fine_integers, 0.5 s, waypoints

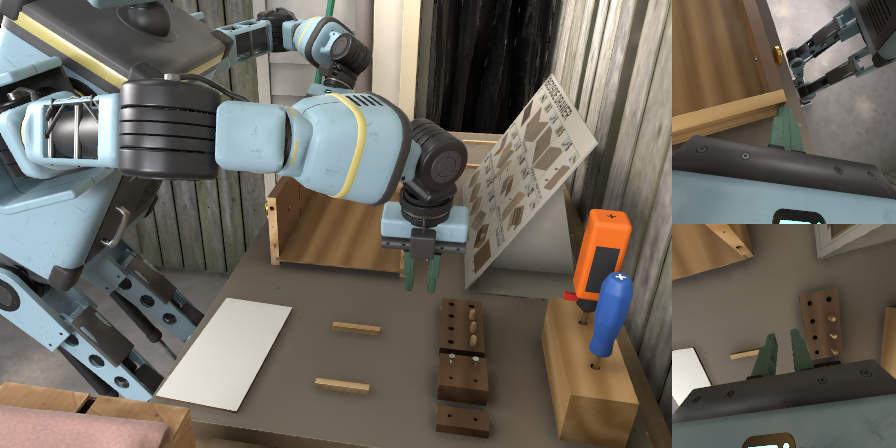R 611 -217 98, 0 15 -99, 100 0 0, 20. L 356 246 136, -28 -53 -80, -88 47 0, 0. Base. Camera 618 -916 551, -16 87 -46, 98 18 0
61061,-21670,9817,-21446,-21470,-1646,2019,35630,24598,13616,13129,-21872,4445,0,0,0,0

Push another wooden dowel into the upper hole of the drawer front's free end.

68606,-21077,8526,-23369,-23393,2605,2019,35660,24564,13626,13125,-21856,4476,0,-14,32,1
